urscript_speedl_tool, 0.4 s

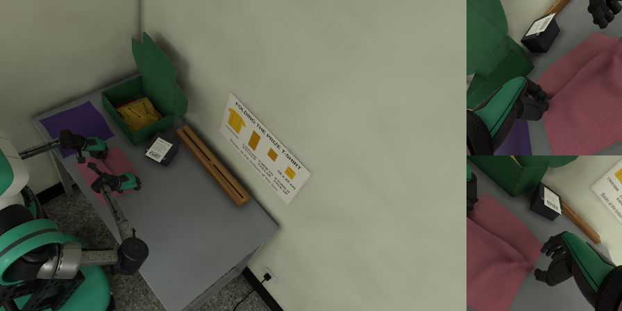R -176 1486 758, 2 100 2, 71 -2 70, 39, tips 15 21 124, 21 74 125, 4 75 125, -13 73 122, -27 75 109. L -319 1519 915, 1 100 2, -85 2 -52, 0, tips 16 -48 121, 21 -59 126, 4 -56 124, -13 -53 122, -27 -54 109. Base. Camera 1534, 16 82 54, 98 -19 0

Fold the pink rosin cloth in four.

speedl(in_tool([0.038, -0.026, 0.013, 0.00, 0.00, 0.03]), a=5) # right
rq_move(172) # right
set_thumb([0.000, 0.000, 0.000]) # right
set_index([0.000, -0.006, 0.000]) # right
set_middle([0.000, -0.003, 0.000]) # right
set_ring([0.000, -0.002, 0.000]) # right
set_little([0.000, -0.003, 0.000]) # right
speedl(in_tool([0.000, 0.000, 0.000, 0.00, 0.00, 0.00]), a=5) # left
rq_move(255) # left
set_thumb([0.000, 0.000, 0.000]) # left
set_index([0.000, 0.000, 0.000]) # left
set_middle([0.000, 0.000, 0.000]) # left
set_ring([0.000, 0.000, 0.000]) # left
set_little([0.000, 0.000, 0.000]) # left
set_base([0.000, 0.000, 0.000])
